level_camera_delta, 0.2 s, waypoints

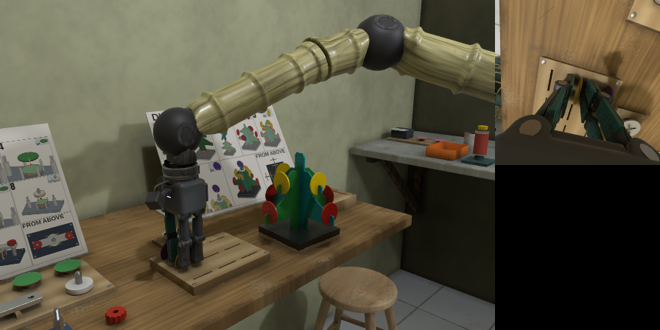R -124 365 746, 0 100 -1, -67 1 74, 22. Camera 411, 0 25 97, 100 2 0

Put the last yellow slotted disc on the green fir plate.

R499500500500500500478
